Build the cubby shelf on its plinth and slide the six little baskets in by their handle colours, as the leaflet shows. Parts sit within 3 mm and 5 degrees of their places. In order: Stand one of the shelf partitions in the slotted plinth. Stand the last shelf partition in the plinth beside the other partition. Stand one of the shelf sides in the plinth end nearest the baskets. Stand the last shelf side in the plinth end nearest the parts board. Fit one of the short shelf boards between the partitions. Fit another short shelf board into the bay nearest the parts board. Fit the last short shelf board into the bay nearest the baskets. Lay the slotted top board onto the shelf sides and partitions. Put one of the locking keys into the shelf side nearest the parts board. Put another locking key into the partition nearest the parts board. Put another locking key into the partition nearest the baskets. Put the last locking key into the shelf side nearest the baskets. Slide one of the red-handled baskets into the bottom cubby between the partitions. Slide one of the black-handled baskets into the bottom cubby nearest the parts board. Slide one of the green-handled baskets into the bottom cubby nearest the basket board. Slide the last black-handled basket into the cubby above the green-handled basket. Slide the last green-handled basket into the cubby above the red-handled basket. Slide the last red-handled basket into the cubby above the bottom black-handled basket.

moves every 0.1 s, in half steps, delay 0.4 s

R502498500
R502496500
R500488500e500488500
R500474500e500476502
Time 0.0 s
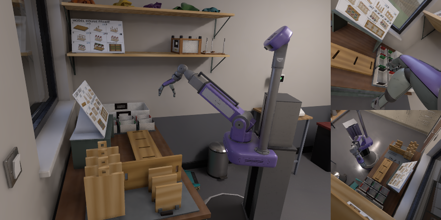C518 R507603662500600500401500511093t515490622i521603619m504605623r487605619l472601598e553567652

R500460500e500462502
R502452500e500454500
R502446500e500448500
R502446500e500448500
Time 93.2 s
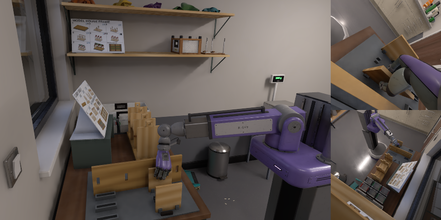C518 R501665490477595519524524406010t515534622i521558622m504560623r487557620l472554607e528606504

Ri500490497m500495498l500499500
R501488502496498499500r501496499
R502462500490498498500t502517493
R501440496484500496500i499490497
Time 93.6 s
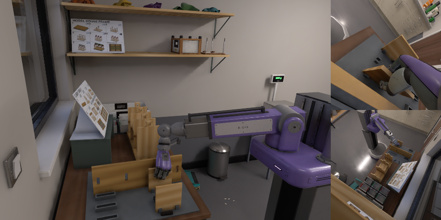C518 R501665490477595518524524406007t515536622i521557622m504558623r487557620l472555607e528606504

R503428488479502495500
R504426484477508492500
R504424484475520492500
R503430486476532490500
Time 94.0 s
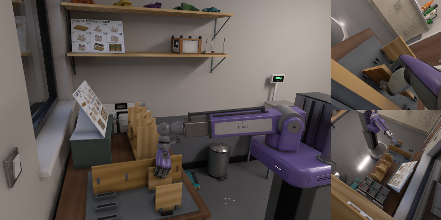C518 R501662490477596515525521405006t515537622i522557622m504558622r488556620l472554607e527603505

R503438488476540490500
R504450491476544490500
R505454495476544490500
R506458501474544489500
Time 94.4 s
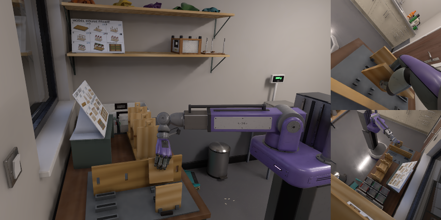C518 R502647487483598502519505402005t516537622i521557622m504557622r488556620l472554607e527594509

R507460506472542487500
R509460513473542485500
R512460519473540485500
R513462530471540484500
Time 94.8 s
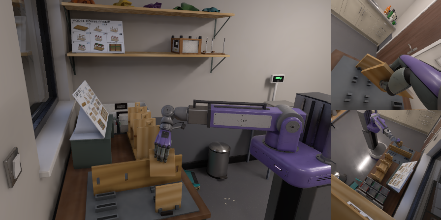C518 R503636484489599489490488401005t516537622i521557622m504557622r488556620l472554607e533589513

R515464539470538482500
R515466545468536479500
R517468554468532479500
R520472561466530479500
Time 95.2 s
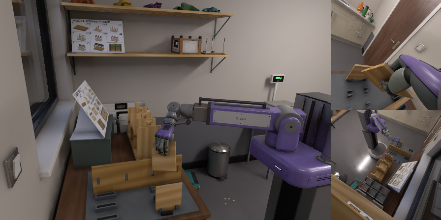C518 R505628486494596473459473413005t516537622i521557622m504557622r488556620l472554607e540587519

R520474567467530477500
R519478571467530477500t500518493m500497499r500497499
R520482573467530475500
R520488573467528475500
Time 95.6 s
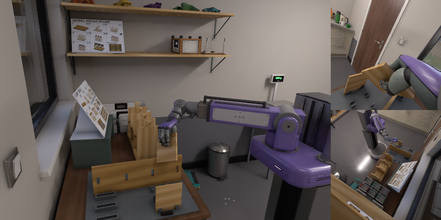C518 R508621494498589454435463434005t516537622i521557622m504557622r488556620l472554607e548587529

R520492573467530475500
R520496575467530475500
R519500573467530475500
R519506573467530475500
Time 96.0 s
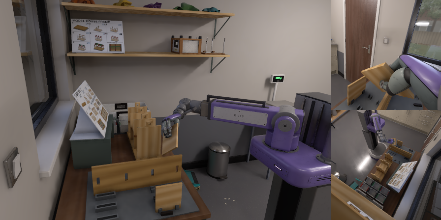C518 R512615508499575434417463459005t515537622i521557622m504557622r487556620l472554607e555589543

R518510568469532476500
R518512568469532476500
R518516568470532474500
R517518570470532474500
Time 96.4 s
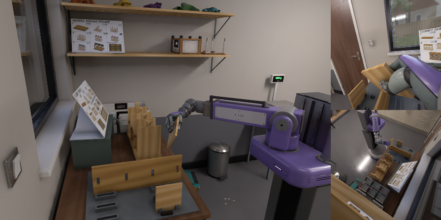C518 R515614523495558419405473486005t515537622i521557622m504557622r487556620l472554607e563594555

R516518568470530474500
R516520568469530476500
R514522568469532476500
R514526568470532474500
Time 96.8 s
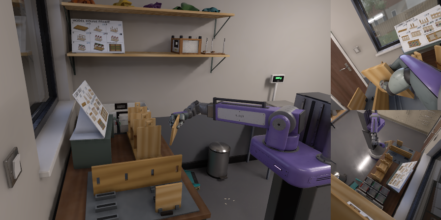C518 R518616537484540410401490513005t515537622i521557622m504557622r487556620l472554607e571599563

R512526567470532474500
R510528567469532476500
R510530567469532476500
R508532564469532476500
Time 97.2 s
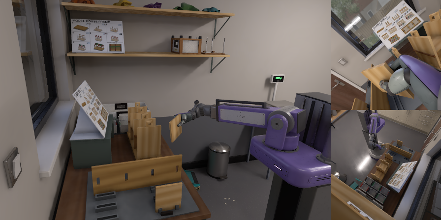C518 R521620552470523408407513534005t515537622i521557622m504557622r487556620l472554607e578604570

R507532562470532474500
R504534559472532474500t500517493r501496498
R502536556471532476500
R501538554469534476500
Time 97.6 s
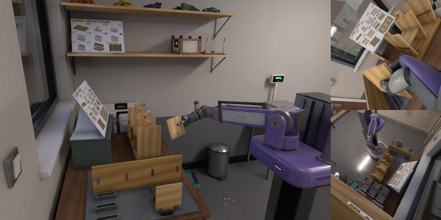C518 R522625566452510413421538548005t515537622i521557622m504557622r487556620l472554607e584608576

R500536549469534476500
R498536549471534476500r500497499
R494538546471534476500
R488536540473532477500
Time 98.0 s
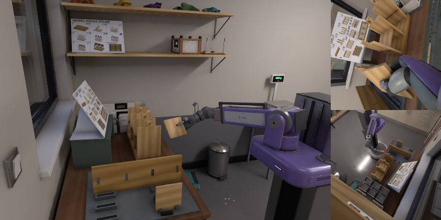C518 R522632579435502424441562552005t515537622i521557622m504557622r488555619l472554607e586611580

R482530529478528480500
R481520518485520486500
R490508506491510494500
hold
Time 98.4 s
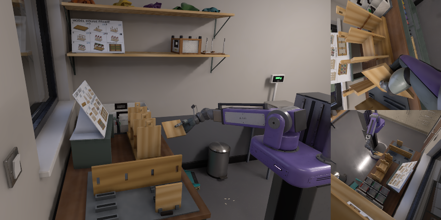C518 R521640590419500442466581548005t515537622i521557622m504557622r488555619l472554607e586613583

R500498498
hold
hold
hold
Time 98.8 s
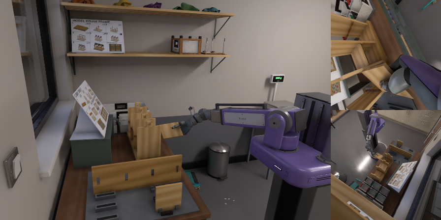C518 R518645595411503454481589541005t515537622i521557622m504557622r487556619l472554607e582614584

R500498498
R499498496
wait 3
R496500499497498503500
R490500498494496507500
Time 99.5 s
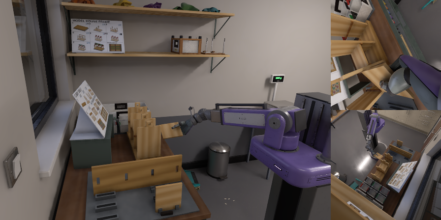C518 R518645595411503454481589541005t515537622i521557622m504557622r487556619l472554607e582614583

R488500497494494509500
R488500497494494509500
R488500497494494509500
R488500497494494507500
R493500496
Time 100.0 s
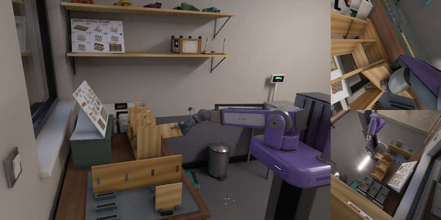C518 R516645594412499452478590539005t515537622i521557622m504557622r487556619l472554607e582615584

hold
hold
hold
R479500493500500502500
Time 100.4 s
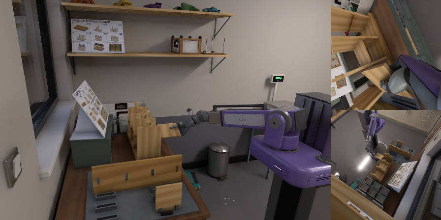C518 R514645594414492449472590534005t515537622i521557622m504557622r487556619l472554607e580618587

R458500487498500501500
R442502483492500498500
R438506482486500497500
R435512479481500495500
R433514479475500494500
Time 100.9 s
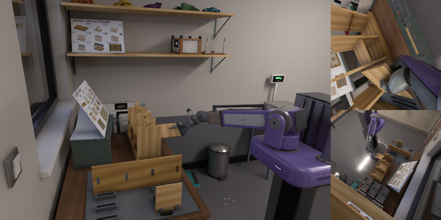C518 R513645593414492449471590533005t515537622i521557622m504557622r487556619l472554607e579619587

R431514478473500491500
R433516479473500491500
R431516478473500491500
R435516479475500494500
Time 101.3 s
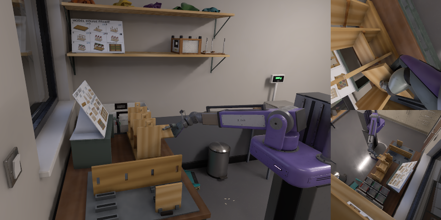C518 R500647590414489450473593525005t515537622i521557622m504557622r487556619l472554607e568620586

R448518485479500495500
R468518490486500497500
R485512494
R495502497498500500500
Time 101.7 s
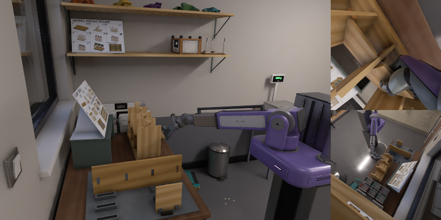C518 R486650585414485452479598507005t515537622i521557622m504557622r487556619l472554607e554624587

R500498498
hold
hold
R502504500
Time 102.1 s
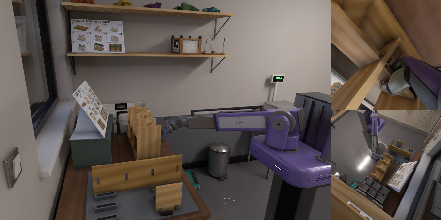C518 R478653583413482454482598496005t515537622i521557622m504557622r487556619l472554607e546628587

R502510500
R502510500
hold
hold
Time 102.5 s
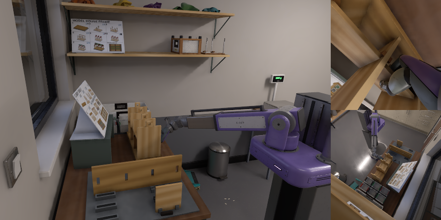C518 R478654583413482454482598496005t515537622i521557622m504557622r487556619l472554607e546628587

Rt500513495i499493498r500498499
Rt500505499i500498500m500499500r500499500
Rt500499500i500501500m500501500r500501500
Rl500501500
Rt500500499i500501500m500502500r500502500l500502500
Rt500500499i500501500
Rt500498500i500503501m500503500r500503500l500504501
Rt500494500i500508501m500507500r500508500l500508501
